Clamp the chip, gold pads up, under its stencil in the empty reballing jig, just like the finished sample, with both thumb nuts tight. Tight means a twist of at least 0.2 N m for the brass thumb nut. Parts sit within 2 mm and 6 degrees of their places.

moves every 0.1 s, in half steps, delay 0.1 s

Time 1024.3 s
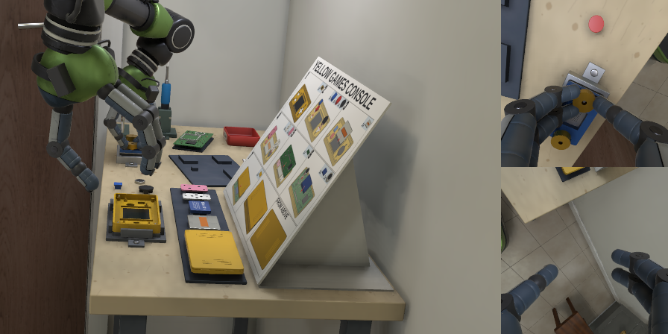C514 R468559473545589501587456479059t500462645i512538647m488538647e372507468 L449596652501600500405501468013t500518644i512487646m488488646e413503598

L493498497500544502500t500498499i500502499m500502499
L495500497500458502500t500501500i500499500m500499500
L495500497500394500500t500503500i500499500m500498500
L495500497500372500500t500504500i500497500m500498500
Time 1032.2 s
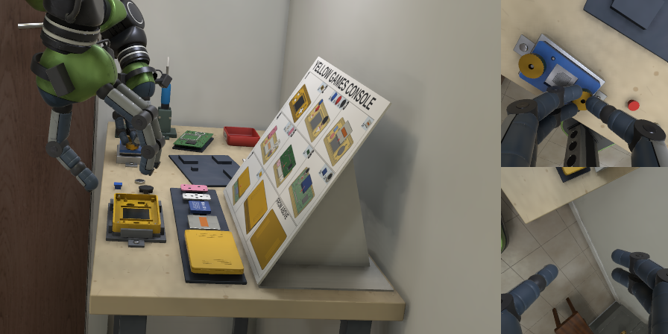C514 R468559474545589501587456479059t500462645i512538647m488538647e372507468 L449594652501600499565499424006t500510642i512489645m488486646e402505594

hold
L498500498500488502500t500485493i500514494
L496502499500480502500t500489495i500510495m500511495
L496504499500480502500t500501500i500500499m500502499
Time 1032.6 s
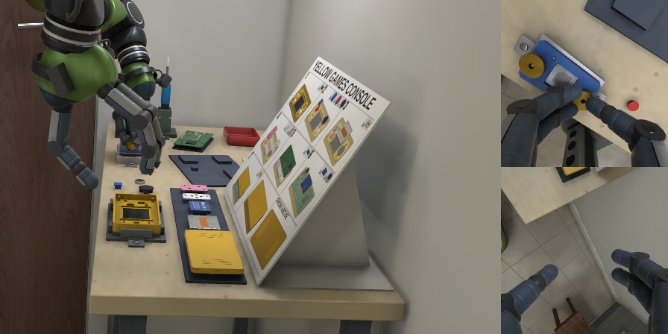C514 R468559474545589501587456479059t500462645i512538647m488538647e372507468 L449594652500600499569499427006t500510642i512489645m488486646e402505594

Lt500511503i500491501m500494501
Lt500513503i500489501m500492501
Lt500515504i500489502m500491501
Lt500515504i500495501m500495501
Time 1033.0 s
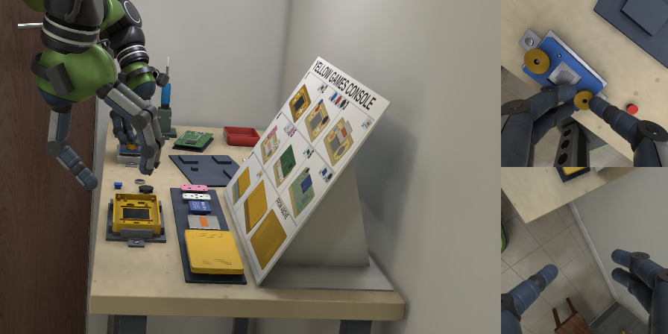C514 R468559474545589501587456479059t500462645i512538647m488538647e372507468 L449594652500600499572499431024t500520645i512480646m488479647e401505593

Lt500508501m500499500
L498498498502498500500t500495500i500504500m500505500
L498496498502488500500t500489499i500505500m500506500
L498498498500482500500t500488500i500505500m500505500
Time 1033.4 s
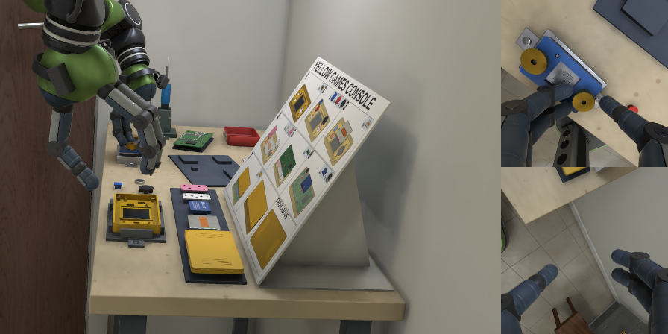C514 R468559474545589501587456479059t500462645i512538647m488538647e372507468 L449595652500600499573500432023t500521646i512481647m488481647e401506592

L498498498500494500500t500494500i500505500m500506500
L498498500500514500500t500497498i500502499m500503499
L498498500500532500500t500486493i500510496m500510496
L498498500500542500500t500477488i500517493m500516493
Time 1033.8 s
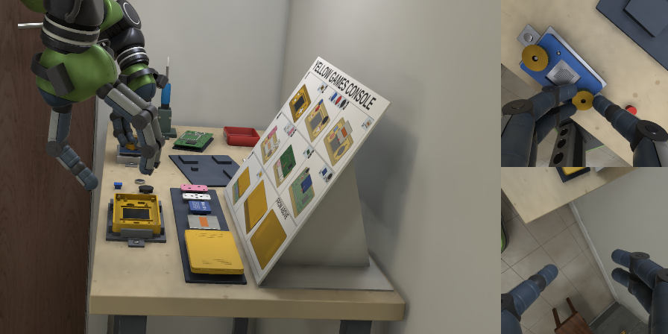C514 R468559474545589501587456479059t500462645i512538647m488538647e372507468 L449595651499600499570500428014t500516645i512485646m488485646e401505593

L496498501500544498500t500474486i500519492m500519491
L496498501500544498500t500472484i500521490m500522489
L496502499500544498500t500479488m500520490
L496502501500546500500
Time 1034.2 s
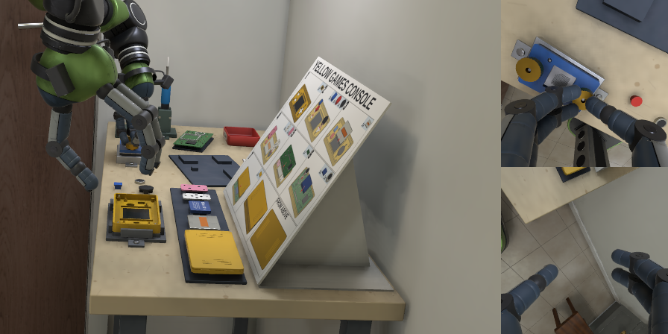C514 R468559474545589501587456479059t500462645i512538647m488538647e372507468 L449594651500600499553499415005t500510642i512488645m488487645e403505596

L496502501500546500500
L496502501500546500500
L496502499500546500500
L496502499500546500500
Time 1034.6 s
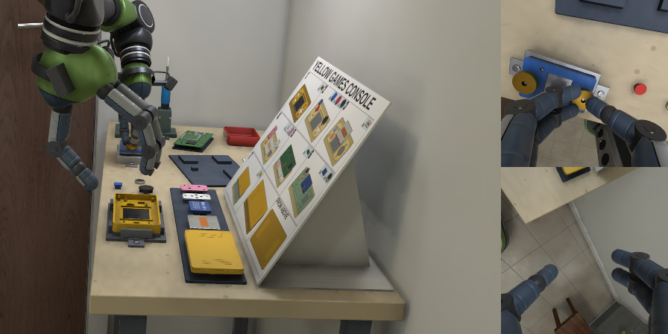C514 R468559474545589501587456479059t500462645i512538647m488538647e372507468 L449594651500600499528499404006t500510642i512488645m488487645e406504599

L496502501500546500500
L496502501500546500500
L496502501500546500500
L496502501502546500500
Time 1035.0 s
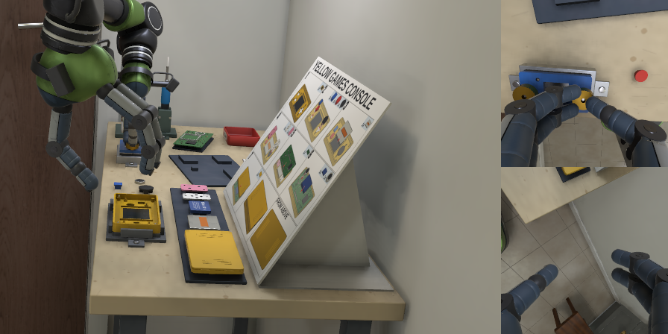C514 R468559474545589501587456479059t500462645i512538647m488538647e372507468 L449594651500600499507499400006t500510642i512488645m488487645e408502602

L496502501502546500500
L496502501500546500500
L496502501500546500500
L496502501500546500500
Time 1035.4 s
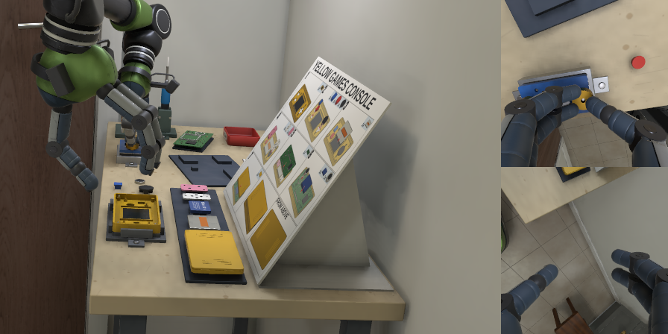C514 R468559474545589501587456479059t500462645i512538647m488538647e372507468 L449594651500600499483499402006t500510642i512488645m488487645e410502604

L496502501502546500500
L496502501502542500500
L496502501502532500500
hold
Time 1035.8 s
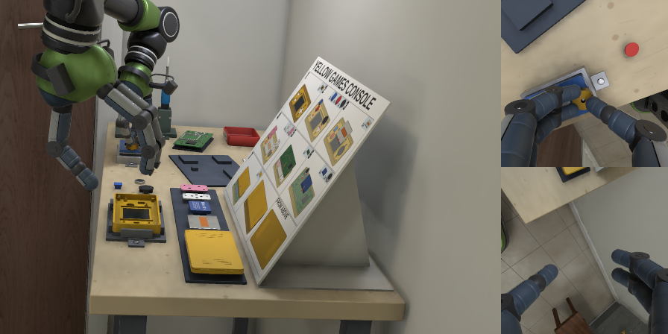C514 R468559474545589501587456479059t500462645i512538647m488538647e372507468 L449594651500600499462499408006t500510642i512488645m488487645e412501604

hold
hold
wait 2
L498498500500500500500
hold
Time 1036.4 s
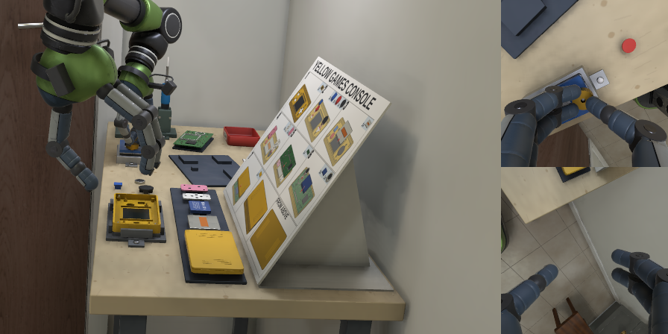C514 R468559474545589501587456479059t500462645i512538647m488538647e372507468 L449594651500600499458499409006t500510642i512488645m488487645e412501604

hold
hold
hold
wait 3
L496500501502490500500t500479488i500518491
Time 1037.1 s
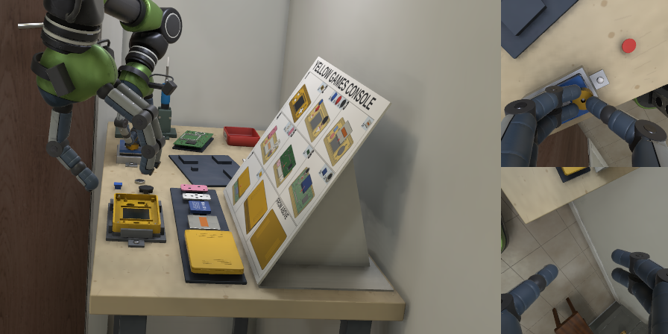C514 R468559474545589501587456479059t500462645i512538647m488538647e372507468 L449594651500600498459498409006t500510642i512488645m488487645e412501604

L496502501502480500500t500487494i500511495m500512495
L496502501502480500500t500502500i500499499m500500499
Lt500512503i500491501m500492501
Lt500514504i500489502m500490502
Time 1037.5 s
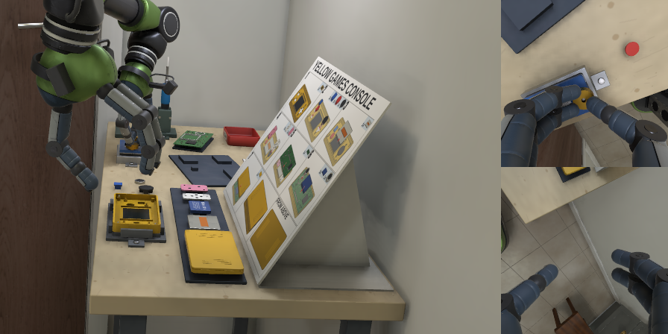C514 R468559474545589501587456479059t500462645i512538647m488538647e372507468 L449594652500600499466499406009t500512642i512486645m488486645e412501604

Lt500515504i500490502m500491502
Lt500513504i500496501m500496501
Lt500503501m500499500
L498498498500498500500t500495500i500504500m500505500
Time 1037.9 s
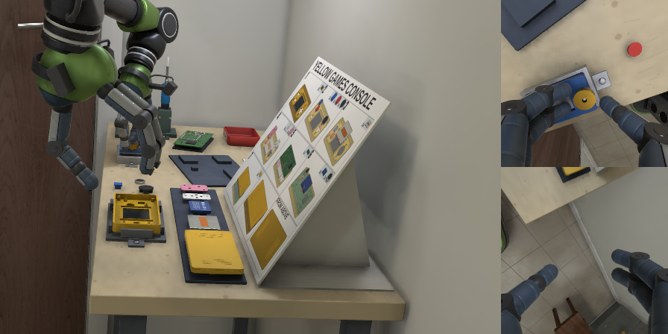C514 R468559474545589501587456479059t500462645i512538647m488538647e372507468 L448595652500600499467499405032t500527646i512477647m488478647e411501604

L498498498500490500500t500488499i500505500m500506500
L498498498500482500500t500493499i500505500m500506500
L498498498500494500500t500494500i500505500m500506500
L498498498500514500500t500499500i500505500
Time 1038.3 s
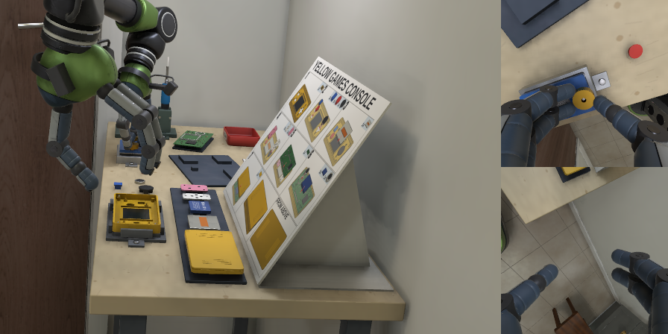C514 R468559474545589501587456479059t500462645i512538647m488538647e372507468 L448595652500600499473499404018t500518646i512482647m488485647e411501604

L498498498500532500500t500493497i500505498m500505498
L498498498500542500500t500481491i500513494m500513494
L498498498500544500500t500473486i500520491m500519491
L498498500500544498500t500476487i500518492
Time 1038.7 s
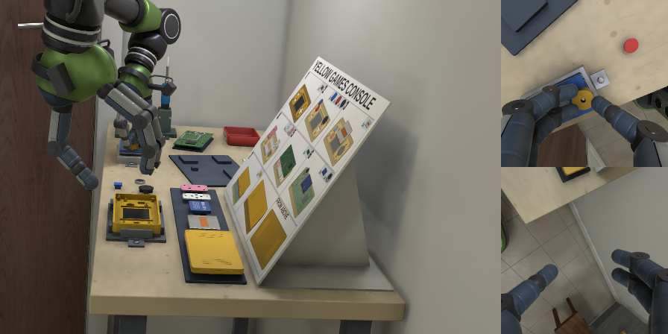C514 R468559474545589501587456479059t500462645i512538647m488538647e372507468 L448595651499600499455499411012t500515644i512485646m488487646e412501604

L498498500500544498500t500475487i500521491m500520491
L498502498500546500500t500481489i500517492m500517491
L498502498500546500500t500481490
L498502498500546500500m500516492
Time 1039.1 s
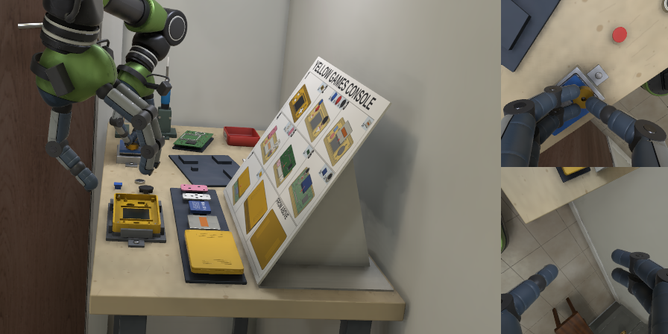C514 R468559474545589501587456479059t500462645i512538647m488538647e372507468 L448594652500600499436499424005t500510642i512487645m488489645e413501603

L498502498500546500500t500482491i500516493
L498502498500546500500
L498502498500548500500t500483491m500515492
L498502498500548500500i500515493
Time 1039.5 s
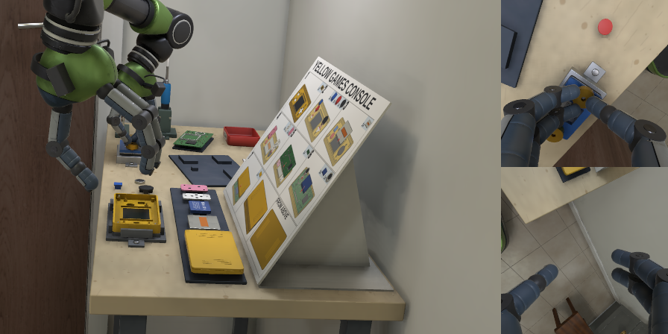C514 R468559474545589501587456479059t500462645i512538647m488538647e372507468 L448594652499600499419499441005t500510642i512486645m488489645e414501602

L496502499500548500500t500483492m500515493
L496502499500546498500
L498502498500546498500
L498504498500548498500
